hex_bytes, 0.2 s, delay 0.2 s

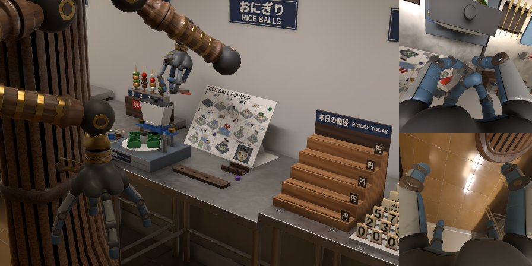R -229 642 1151, 0 100 0, 92 0 38, 195, tips 0 -110 179, 109 0 179, 0 109 179, -109 0 179. L -117 610 2373, -20 98 -4, -94 -21 -27, 0, tips 0 35 179, 23 0 176, 0 25 126, -23 0 176. Base. Camera 883, 0 33 95, 100 -1 0

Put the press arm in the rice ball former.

8008008008008008000008008008008008008008008008008008008009498B27C38028AA512FFF800800800800800800800800800800800800800800800
